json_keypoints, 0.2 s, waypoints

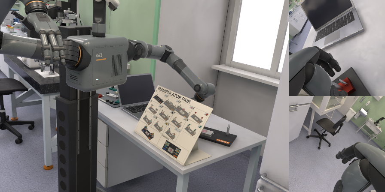R 338 -446 532, 0 0 -100, 98 -19 0, 96, tips 17 -13 122, 29 106 123, 6 107 125, -18 107 121. L 297 517 72, 1 0 -100, 99 12 1, 43, tips 16 -17 123, 26 -77 124, 6 -77 125, -13 -40 65. Base. Camera 1124 -947 715, -60 74 -31, 76 65 7
{"right": {"points": [338.2, -447.0, 652.0, 281.0, -435.4, 532.1, 394.9, -457.4, 531.8], "thumb": [16.9, -12.7, 121.9], "index": [29.1, 106.0, 123.5], "middle": [5.6, 107.0, 124.6], "ring": [-18.0, 106.8, 121.1]}, "left": {"points": [296.2, 516.4, 191.8, 329.0, 520.7, 72.1, 266.0, 512.9, 71.4], "thumb": [16.3, -16.7, 123.2], "index": [26.3, -76.9, 124.4], "middle": [5.6, -76.5, 124.5], "ring": [-13.1, -39.9, 65.4]}, "base": [0.0, 0.0, 0.000]}

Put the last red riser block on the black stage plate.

{"right": {"points": [337.5, -447.2, 652.1, 280.3, -435.6, 532.3, 394.2, -457.6, 532.0], "thumb": [16.8, -12.7, 121.9], "index": [29.1, 105.9, 123.5]}, "left": {"points": [290.4, 528.2, 251.7, 323.1, 532.0, 131.8, 258.5, 524.0, 131.6], "thumb": [16.4, -15.8, 123.9], "index": [26.2, -77.8, 124.4], "middle": [5.6, -77.1, 124.5], "ring": [-13.3, -40.0, 65.9]}}
